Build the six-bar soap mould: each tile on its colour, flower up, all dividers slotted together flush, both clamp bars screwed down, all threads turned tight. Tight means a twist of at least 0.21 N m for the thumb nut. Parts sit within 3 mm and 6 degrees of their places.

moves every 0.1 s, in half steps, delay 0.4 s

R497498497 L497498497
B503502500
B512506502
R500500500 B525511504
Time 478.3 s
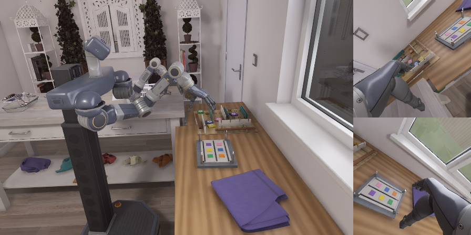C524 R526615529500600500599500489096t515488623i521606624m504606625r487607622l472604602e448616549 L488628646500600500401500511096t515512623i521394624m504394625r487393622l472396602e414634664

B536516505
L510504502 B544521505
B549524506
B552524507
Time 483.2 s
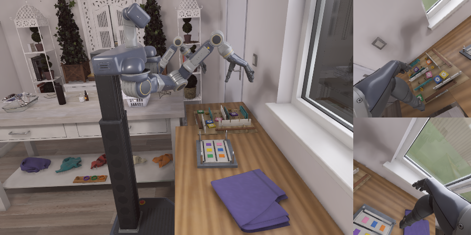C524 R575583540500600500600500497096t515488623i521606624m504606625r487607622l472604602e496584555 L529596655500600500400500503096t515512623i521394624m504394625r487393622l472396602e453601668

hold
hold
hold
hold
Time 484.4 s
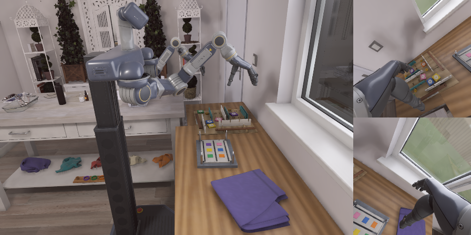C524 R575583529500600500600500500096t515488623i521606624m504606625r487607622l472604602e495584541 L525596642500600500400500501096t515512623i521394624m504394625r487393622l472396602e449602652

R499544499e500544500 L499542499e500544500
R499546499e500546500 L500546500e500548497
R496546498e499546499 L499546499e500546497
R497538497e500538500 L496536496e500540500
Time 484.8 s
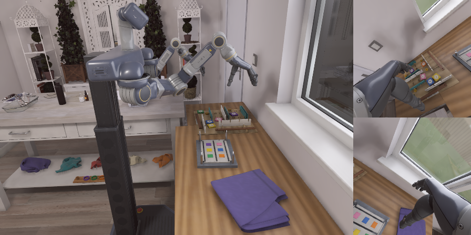C524 R575584528500600500600500500096t515488623i521606624m504606625r487607622l472604602e495585540 L525597642500600500400500501096t515512623i521394624m504394625r487393622l472396602e449603652

R497522497e503524500 L496520496e504526504
hold
hold
hold
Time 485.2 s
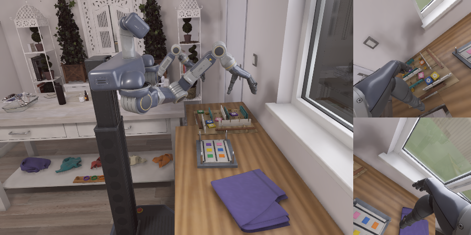C524 R575595529500600500600500500096t515488623i521606624m504606625r487607622l472604602e495596540 L526608642500600500400500500096t515512623i521394624m504394625r487393622l472396602e449613651

hold
hold
hold
Li501500500r500507501l500501501
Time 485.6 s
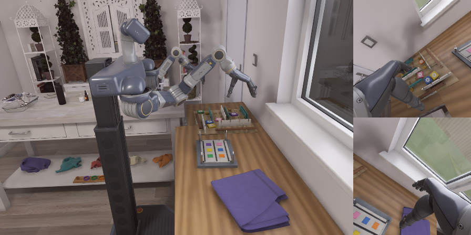C524 R575597529500600500600500500096t515488623i521606624m504606625r487607622l472604602e495599541 L525610642500600500400500500096t515512623i521394624m504394625r487393622l472396602e449616652

R497498497 Li502500500m501500500r500533498l502518507
Li502500500m502500500r502561474l505549500
Lr502555453l507563474
Lr504531452l505544454
Lr502506471
Lr500501491l501501482
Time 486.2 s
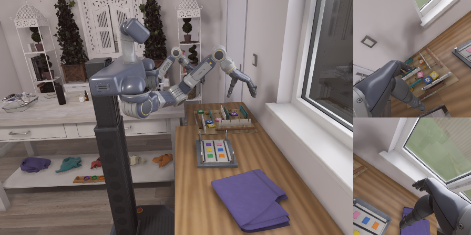C524 R575598529500600500600500500096t515488623i521606624m504606625r487607622l472604602e495599541 L525611642500600500400500500096t515512623i522395624m504394625r487415622l473406607e449616652

Lr500500494l501499493
Le509508498
Lr500500498e532524490
Lr500500499l500500499e549536485
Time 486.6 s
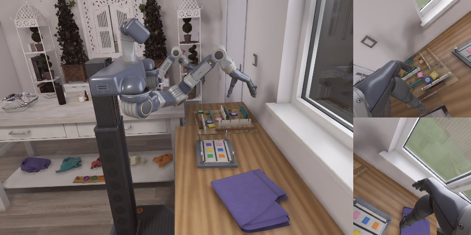C524 R575597529500600500600500500096t515488623i521606624m504606625r487607622l472604602e495599541 L525611642500600500400500500096t515512623i523394624m506394625r490459570l478461564e449616652

Le553536481
Le553532478
Le539522483
hold
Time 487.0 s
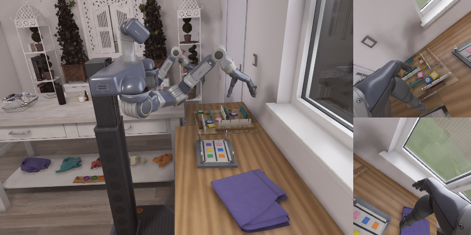C524 R575597529500600500600500500096t515488623i521606624m504606625r487607622l472604602e495599541 L525611642500600500400500500096t515512623i523394624m506394625r490460567l479461560e452619651

hold
L499498501t500499500i501502501m500501500
L502498517t500491501i501512501m500509500e488492508
L507500537t500488501i500514501m500512500e472482514
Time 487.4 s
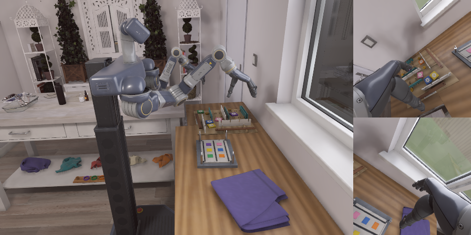C524 R575598529500600500600500500096t515488623i521606624m504606625r487607622l472604602e495599541 L525611642500600500400500500096t515512623i523394624m506394625r490460566l479461560e462626647

L513510561t500486501i500512500m500512500e460478515
L517524582t500489500i500509499m500512500e470484508
L521534597t500491500i500504500m500505500e487494504
L526540609t500497500i500504500m500505500e503494503
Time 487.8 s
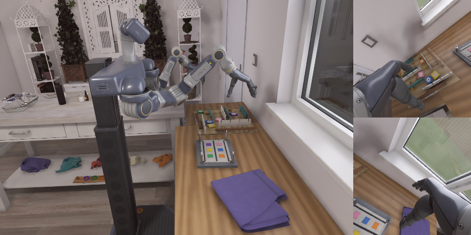C524 R575598529500600500600500500096t515488623i521606624m504606625r487607622l472604602e495599541 L526611646500600500400500501086t515505624i524406626m506401625r490460566l479461560e460624648

L526544614t500497500i500503500e511488506
L524546613t500490500i500507500m500506500r500500498l500500498e518484508
L523556606t500497500i500501500m500501500r500501500l500500499e524486505
L522568596t500501500m500501500r500500501e531492501
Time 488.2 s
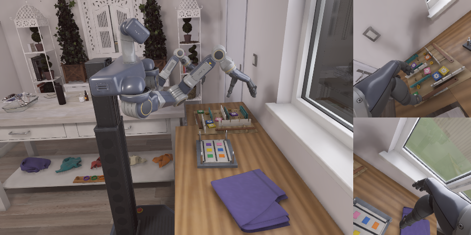C524 R575597529500600500600500500096t515488623i521606624m504606625r487607622l472604602e495599541 L531618667499600499400499501066t515493624i524413625m506411625r490460566l479461560e456621650

L518588576i500497500r500500501l500500501
L513606556
L508618536
L505620523
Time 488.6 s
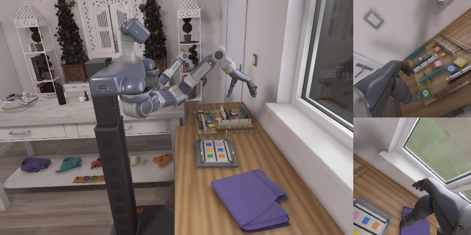C524 R575597529500600500600500500096t515488623i521606624m504606625r487607622l472604602e495599541 L536629689499600499400499501057t515488624i524417625m506415625r490460565l478461559e460618651

L502614511
L500600506
L499578501
L499554499
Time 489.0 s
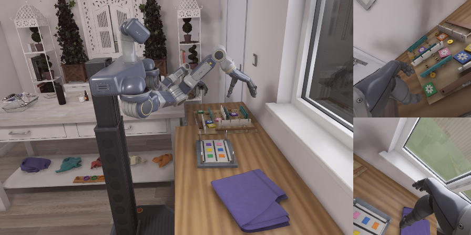C524 R575598529500600500600500500096t515488623i521606624m504606625r487607622l472604602e495599541 L539653700499600499400499501061t515491624i524415625m506415625r490460566l478461560e464621649

L499528499
L499510499
L499502496501500499500
hold
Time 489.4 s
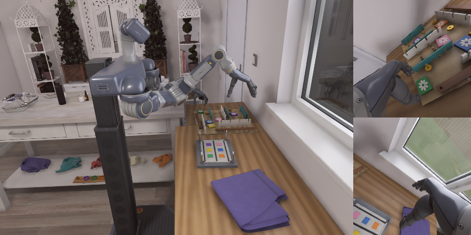C524 R575597529500600500600500500096t515488623i521606624m504606625r487607622l472604602e495599541 L540673702499600499400499501061t515491624i524415625m506415625r490460566l478461560e467627645

hold
hold
L499496499
hold
